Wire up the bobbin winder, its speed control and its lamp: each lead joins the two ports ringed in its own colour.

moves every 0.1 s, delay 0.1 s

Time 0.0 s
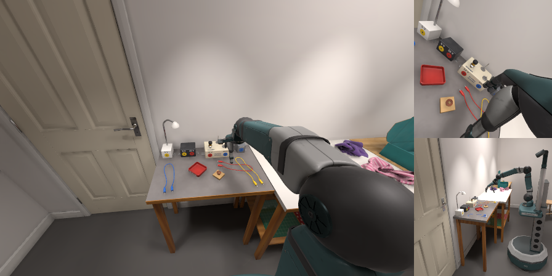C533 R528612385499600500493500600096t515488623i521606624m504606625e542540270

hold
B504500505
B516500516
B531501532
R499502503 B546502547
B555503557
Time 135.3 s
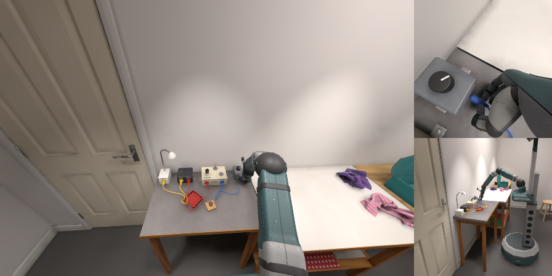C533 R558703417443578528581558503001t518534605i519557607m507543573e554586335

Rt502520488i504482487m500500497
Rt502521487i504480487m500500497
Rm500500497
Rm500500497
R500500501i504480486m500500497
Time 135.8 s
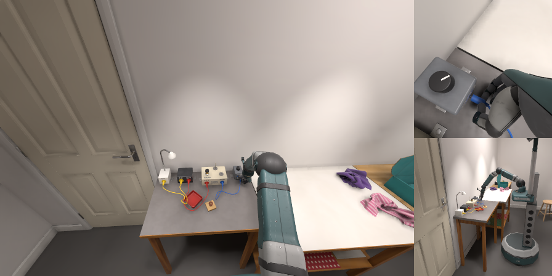C533 R558703417443578528581558503000t518536606i519557607m507543568e554586335

R500500502
R500499504t503520487m500500497
R500499505
R499499506
R499499508m500501498
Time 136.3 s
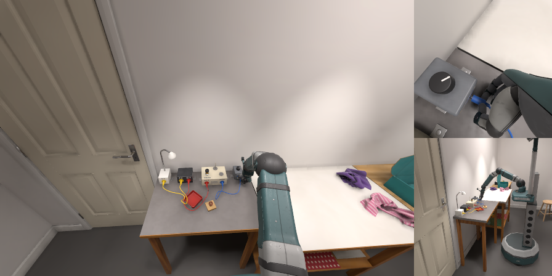C533 R558703418443578527581558503000t516536605i519557607m507543565e554587336

R499498509
R499498509
hold
hold
R499498505
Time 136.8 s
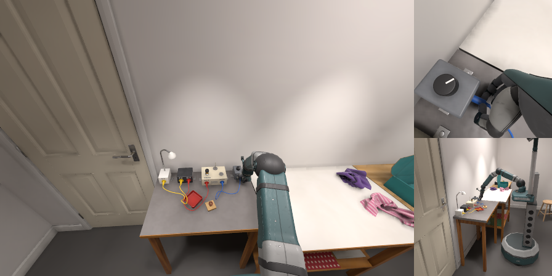C533 R558703420443578528581558502000t516536605i519557607m507544563e554588336

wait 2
R499498506
R499498508
R499498509
R499498509
R499499507
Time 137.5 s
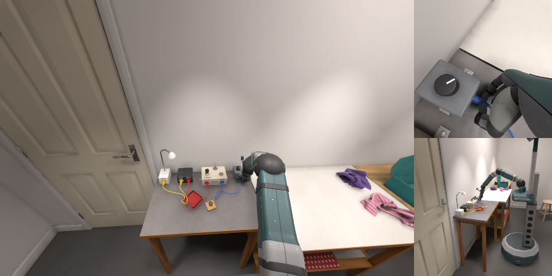C533 R558703420443578527581559502000t515537605i519557607m507544563e554588337

R500499504
R500500501
R501500499
hold
hold
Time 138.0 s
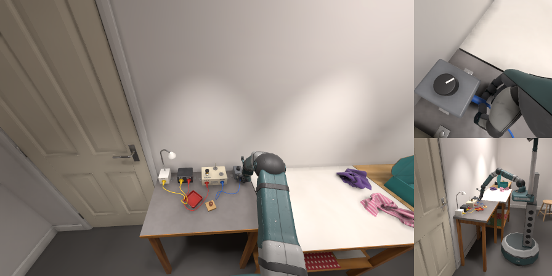C533 R558703419443578528581558503000t516536605i519557607m507544563e554587336

R500500499
hold
R500500498
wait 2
R500500500t502516491i503484490
R500500501t501506497i501494497
Rt500499500i500501500
Rt501497501i500503500
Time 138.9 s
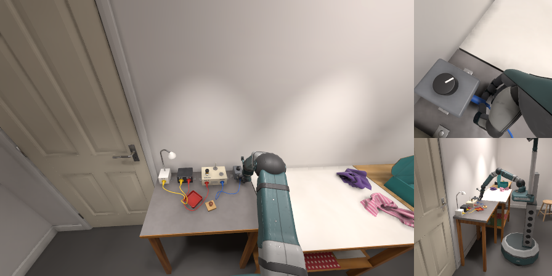C533 R558703419443578527581558503000t517535606i519557608m507544563e554587336

R501498499t500495501i499505500
R503495497t499483500i498518499m500499505
R506491493500501500500t498481501i497521499m500500506
R508487488501501500500t498487500i498515499m500500506
R508480480503498498500t500495500i499505500m499500506
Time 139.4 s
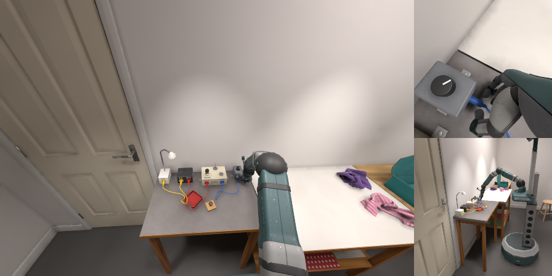C533 R560701417444578528581558502027t515518607i516576607m507544568e555583333

R505473472506493496500m499499505
R500467464508487494500
R495463460509484492500m500500502
R492464461509484492500
R490467464508485492500
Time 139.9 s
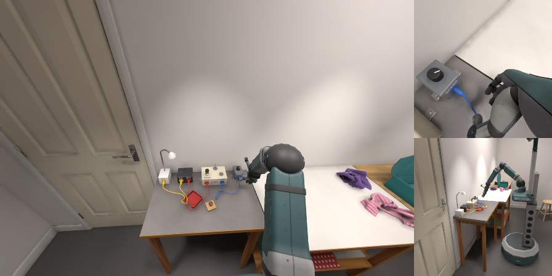C533 R561685401446579528584548525029t516516607i516578607m506543574e554562317

R491473470506488493500
R493478477504492495500
R496488487
hold
R499500500
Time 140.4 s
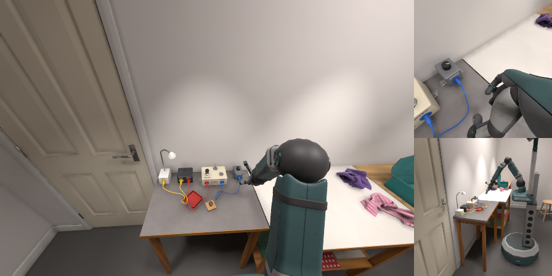C533 R558674389449581528583538541029t516516607i516578607m506543574e551553306

hold
hold
hold
hold
hold
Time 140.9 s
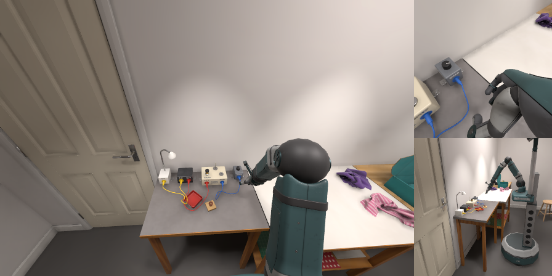C533 R558674389449581527583539541029t516516607i516578607m506543574e551553305

hold
hold
hold
hold
hold
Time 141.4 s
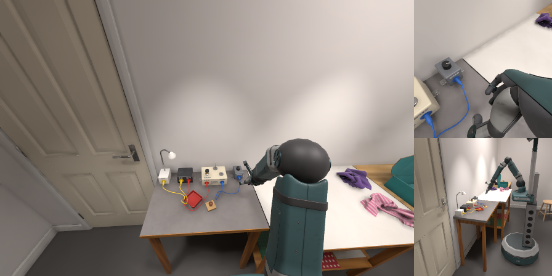C533 R558674389449581527583539541029t516516607i516578607m506543574e551553306

done
